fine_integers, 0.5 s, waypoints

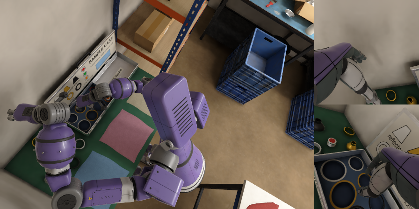R 545 -15 101, 0 0 -100, 82 58 0, 23, tips 15 20 125, 15 73 126, 7 43 74, -10 40 66. L 614 189 372, 14 4 -99, -94 -30 -15, 96, tips 15 12 123, 21 -106 124, 4 -106 125, -13 -107 122. Base. Camera 232 272 1175, -3 -45 -89, -87 -43 25
54520,-1498,10138,-14445,-27886,56,2305,1502,2005,12469,1539,7281,12553,655,4338,7381,-1007,4015,6578,61423,18932,37194,-24343,17899,-1322,9600,1505,1197,12309,2111,-10565,12424,398,-10619,12530,-1256,-10690,12154,0,0,0

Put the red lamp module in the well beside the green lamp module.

54752,15708,9264,-12643,-28719,30,2284,1491,2029,12467,1518,7333,12554,655,4344,7397,-1006,4026,6561,61420,18933,37190,-24345,17905,-1329,9600,1503,1196,12309,2112,-10563,12425,398,-10616,12531,-1257,-10692,12153,14,2,0
